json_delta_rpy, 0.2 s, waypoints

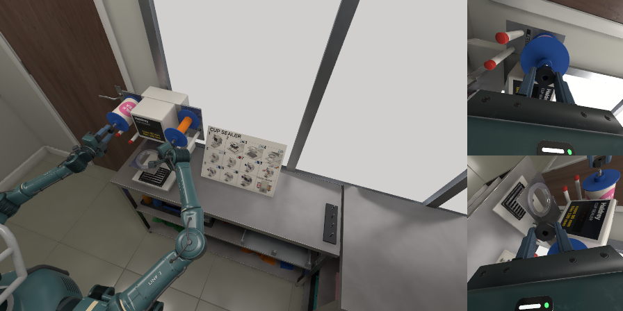R 655 -136 303, 42 65 -63, 32 55 77, 34. L 730 159 315, 99 -10 0, 0 0 100, 34. Base. Camera 88 -557 1077, 63 12 -76, 22 -98 3

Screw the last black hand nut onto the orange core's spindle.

{"right": {"position": {"x": 0.7, "y": 1.8, "z": 1.6}, "rotation": {"roll": 7.8, "pitch": 4.4, "yaw": -3.2}, "grip": 0.00}, "left": {"position": {"x": -0.2, "y": -0.2, "z": 0.7}, "grip": 0.00}, "base": {"forward": 0.1, "left": -0.2, "turn_left": 0.0}}
